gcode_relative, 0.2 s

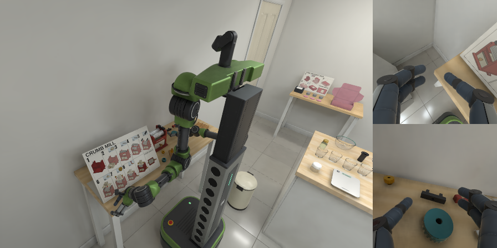R 466 -150 50, 96 -12 -24, -3 -93 35, 81, tips 0 -50 146, 12 49 146, -12 49 147. L 170 592 46, 41 50 -77, 78 -63 0, 32, tips 0 25 145, 12 -24 146, -12 -24 147. Base. Camera -421 886 981, 49 -69 -53, -76 -64 11

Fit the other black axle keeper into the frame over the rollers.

T1 G91 G1 X5.2 Y-2.0 Z-7.5 A6.2 B2.0 C-3.2 S81.8
T2 G91 G1 X0.0 Y0.0 Z0.0 A0.0 B0.0 C0.0 S32.0
